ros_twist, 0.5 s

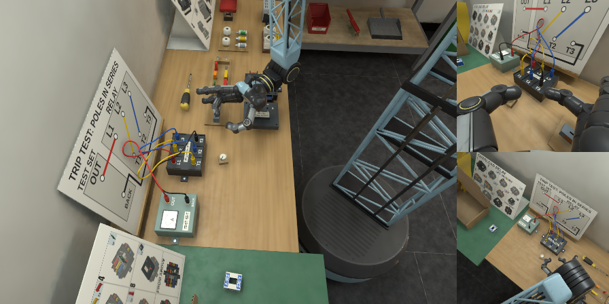R 435 -517 119, 95 -13 -30, -14 -99 0, 40, tips 0 -32 158, 30 125 157, 0 31 160, -30 124 157. Camera 845 -87 872, -38 -37 -85, -70 71 1

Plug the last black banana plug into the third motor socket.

twist: {linear: {x: -0.141, y: 0.029, z: 0.105}, angular: {x: 0.00, y: 0.13, z: 0.14}}
gripper: {position: 0.040}
thumb: {thumb_x: 0.000, thumb_y: 0.000, thumb_z: 0.000}
index: {index_x: 0.000, index_y: 0.000, index_z: 0.000}
middle: {middle_x: 0.000, middle_y: 0.000, middle_z: 0.000}
ring: {ring_x: 0.000, ring_y: 0.000, ring_z: 0.000}
